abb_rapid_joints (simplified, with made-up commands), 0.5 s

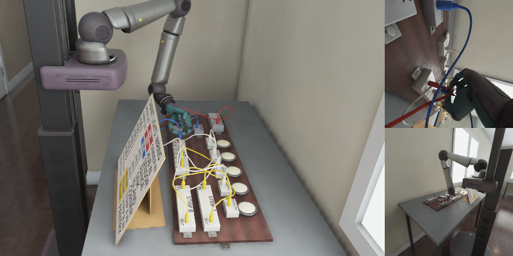R joints -32 78 0 118 82 -67 -53, 361 -54 885, -13 -85 -51, 99 -16 2, 1, tips 19 35 106, 19 57 108, 7 45 63, -10 43 56, -22 41 51. Torso joints 852. Base. Camera 253 -1192 1510, 12 88 -46, 99 -10 6
MoveAbsJ [-31.6,77.9,-0.1,117.6,82.3,-67.5,-52.5], v10, fine, tool0;
g_MoveTo 0.6;
Set_thumb [18.6,35.2,105.7];
Set_index [18.5,56.6,108.0];
Set_middle [6.7,45.0,62.6];
Set_ring [-10.1,43.1,55.9];
Set_little [-21.7,41.3,51.1];
Set_torso [852.2];
Set_base [0.0,0.0,0.0];

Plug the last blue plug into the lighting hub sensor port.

MoveAbsJ [-31.5,80.4,-0.2,115.8,82.0,-67.4,-51.9], v30, fine, tool0;
g_MoveTo 0.0;
Set_thumb [18.6,42.2,102.8];
Set_index [19.9,49.6,104.0];
Set_middle [6.8,44.5,63.0];
Set_ring [-10.4,42.6,56.0];
Set_little [-21.0,40.5,52.0];
